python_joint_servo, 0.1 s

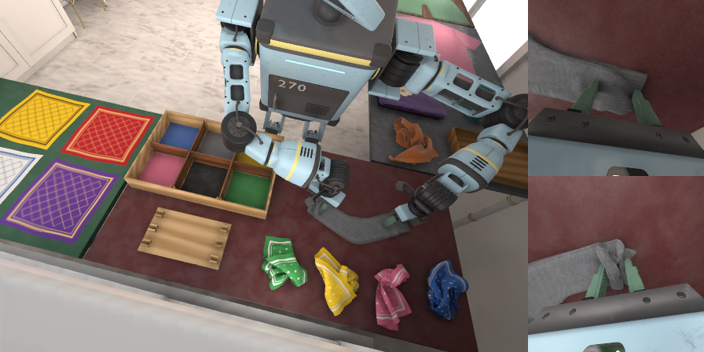R joints 93 -10 -97 78 72 -82 117, 386 138 15, 0 1 -100, -45 -89 -1, 30. L joints 107 78 -113 113 -103 66 -113, 378 425 18, -1 1 -100, -48 88 1, 60. Torso joints 446. Base. Camera 785 -43 793, -51 -4 -86, -22 97 9
right.servo_j([1.617, -0.169, -1.692, 1.354, 1.257, -1.433, 2.033])
right.gripper.move(0.030)
left.servo_j([1.860, 1.362, -1.967, 1.979, -1.801, 1.148, -1.965])
left.gripper.move(0.060)
torso.move(0.446)
base.move(0.000, 0.000, 0.000)

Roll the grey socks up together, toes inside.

right.servo_j([1.612, -0.178, -1.691, 1.328, 1.264, -1.432, 2.017])
right.gripper.move(0.022)
left.servo_j([1.861, 1.361, -1.967, 1.978, -1.800, 1.149, -1.966])
